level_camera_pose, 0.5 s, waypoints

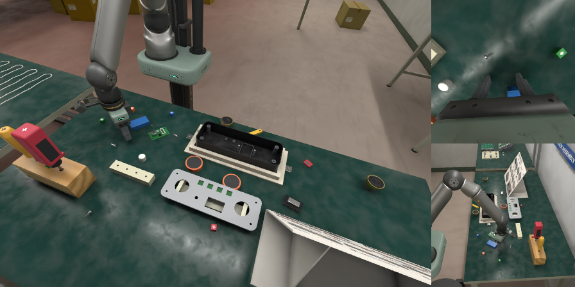R -299 538 503, 0 100 0, -60 0 80, 56. Base. Camera 550, 5 76 65, 100 -6 0
R425634376500600500440500580056 B500500500

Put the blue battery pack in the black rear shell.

R427626379500600500440500580056
